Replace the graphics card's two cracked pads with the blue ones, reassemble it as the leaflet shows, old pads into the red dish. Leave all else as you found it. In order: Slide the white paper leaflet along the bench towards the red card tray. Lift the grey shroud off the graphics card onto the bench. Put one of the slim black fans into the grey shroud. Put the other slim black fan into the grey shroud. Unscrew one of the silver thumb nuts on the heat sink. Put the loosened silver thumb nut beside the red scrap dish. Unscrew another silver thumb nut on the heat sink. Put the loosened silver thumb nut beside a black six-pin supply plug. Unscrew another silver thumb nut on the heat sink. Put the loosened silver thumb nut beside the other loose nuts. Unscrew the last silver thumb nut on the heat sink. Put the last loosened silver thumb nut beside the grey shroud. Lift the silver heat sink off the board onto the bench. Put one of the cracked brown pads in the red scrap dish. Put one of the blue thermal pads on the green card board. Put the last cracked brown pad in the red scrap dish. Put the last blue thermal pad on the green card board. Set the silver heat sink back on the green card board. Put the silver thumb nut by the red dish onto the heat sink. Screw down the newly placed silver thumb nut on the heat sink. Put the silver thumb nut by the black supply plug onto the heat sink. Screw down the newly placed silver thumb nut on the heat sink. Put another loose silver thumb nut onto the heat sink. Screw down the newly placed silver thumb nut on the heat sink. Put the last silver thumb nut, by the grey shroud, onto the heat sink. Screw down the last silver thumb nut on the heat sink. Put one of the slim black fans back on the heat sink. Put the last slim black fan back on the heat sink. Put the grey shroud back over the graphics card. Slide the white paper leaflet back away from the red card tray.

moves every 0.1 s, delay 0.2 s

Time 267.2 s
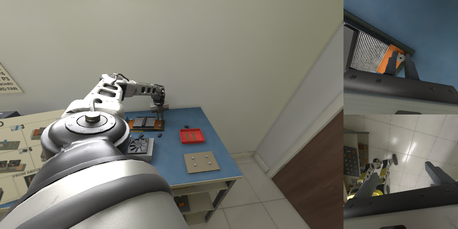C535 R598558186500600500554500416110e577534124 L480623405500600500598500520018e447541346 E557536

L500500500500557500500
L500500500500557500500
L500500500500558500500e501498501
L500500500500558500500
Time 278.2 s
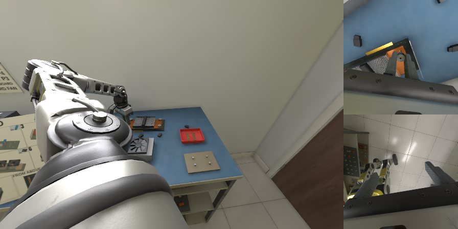C535 R598558186500600500554500416110e577534124 L430618388500600500418500557017e417527327 E557536

L500505500500524500500
L500502499500545500500
L500500500500555500500e497506498
L500500500500557500500
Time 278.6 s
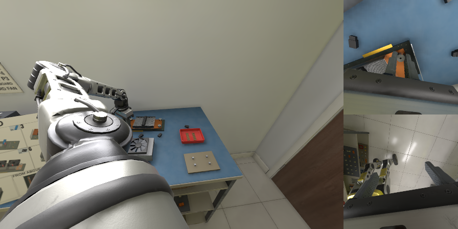C535 R598558186500600500554500416110e577534124 L430622388501600500423501563017e419528328 E557536

L500500500501557500500
L500500500501557500500
L500500500501557500500e497503497
L500500500501557500500
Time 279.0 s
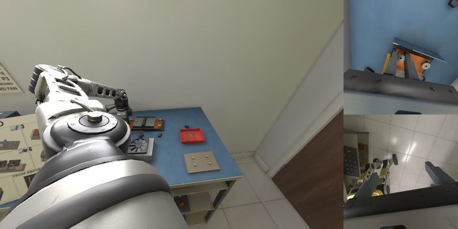C535 R598558186500600500554500416110e577534124 L430622388500600500497500600017e418530328 E557536

L500500500500557500500
L500500500500557499500e498503498
L500500499500557499500
L500500499501557500500
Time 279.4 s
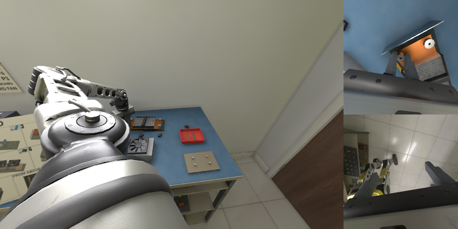C535 R598558186500600500554500416110e577534124 L430622388500600500582500558017e417531327 E557536

L500500499501557499500e497502497
L500500499500557499500
L500500499500557500500e498503498
L500500499500557500500
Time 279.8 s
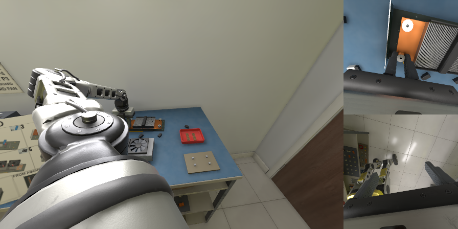C535 R598558186500600500554500416110e577534124 L430622388500600500599500485017e416532327 E557536

L500500499500557500500
L500500499500557500500e498504499
L500500500500557500500
L500500500500557500500
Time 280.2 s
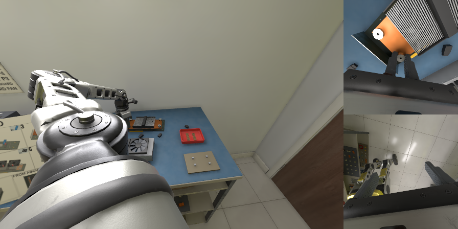C535 R598558186500600500554500416110e577534124 L430622388500600500552500415017e416533326 E557536

L500500500500557500500e497503499
L500500500500557500500
L500500500500557499500
L500500500500557499500e499502498
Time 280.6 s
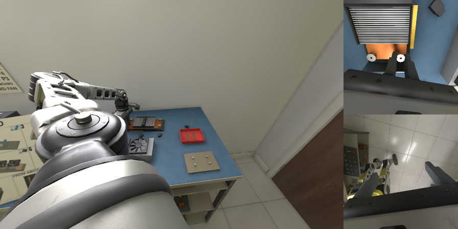C535 R598558186500600500554500416110e577534124 L430622388500600500468500405017e416534326 E557536

L500500500500557500500
L500500500501553499500
L500499500500533499500e499503497
Re498497499 L500499500500511500500
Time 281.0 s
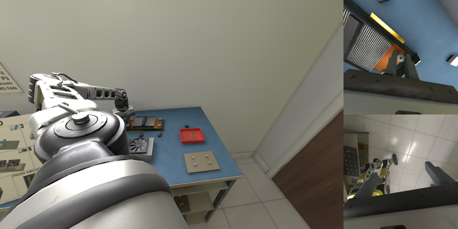C535 R598557186500600500554500416110e578535124 L430622388500600499407500464017e415535326 E557536

hold
hold
L500500500500476500515
L500500500500451500511e500500498
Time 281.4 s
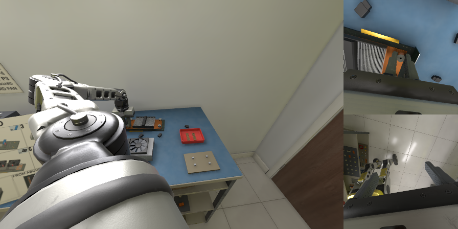C535 R598558186500600500554500416110e577534124 L430622388500600500400500493017e415535325 E557536

L500500500500443500500
L500500500500443500500
L500500500500443500500e501497502
L500500500500443500500
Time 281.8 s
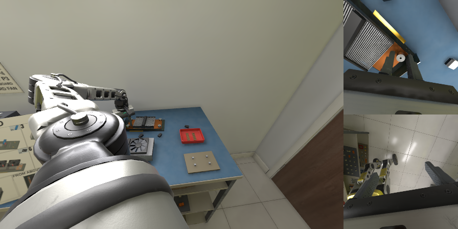C535 R598558186500600500554500416110e577534124 L430622388501600500421500439028e415535325 E557536

L500500500499443500500e500500500
L500500500499443500500
L500500500500442500500
L500500500500442500500
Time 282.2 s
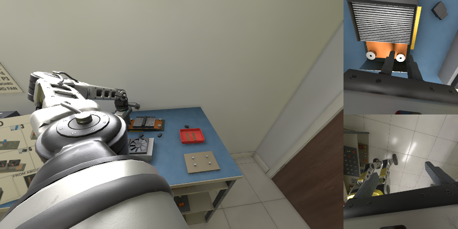C535 R598558186500600500554500416110e577534124 L430622388501600499507499400028e416534326 E557536

L500500500500443500500e500498500
L500500500500443501500
L500500500499443500500
L500500500500443500500e500499500
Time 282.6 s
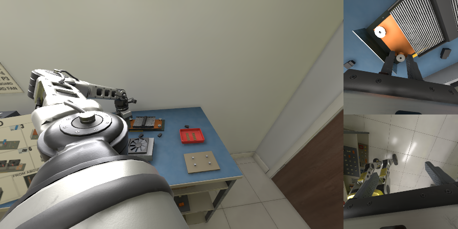C535 R598558186500600500554500416110e577534124 L430622388501600500575499434028e416533326 E557536

L500500500500443500500
L500500499500443500500
L500500500499442500500e501499501
L501500500499442500500
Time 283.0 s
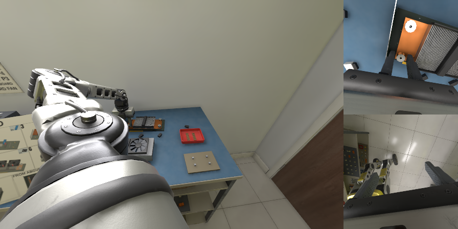C535 R598558186500600500554500416110e577534124 L430622388501600500597499526028e417531327 E557536

L500500500500443500500
L500500500500443501500
L500500500499443500500e501499501
L500500500499447500471
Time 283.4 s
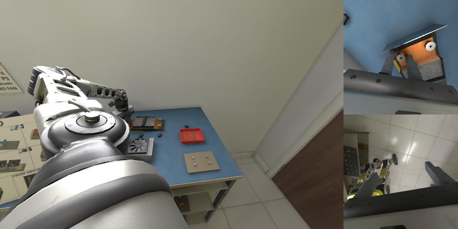C535 R598558186500600500554500416110e577534124 L430622388501600500551500586028e417530327 E557536

L499500500500467500500
L500500500500489500500
L500500500500498500500
L500500500500504500500
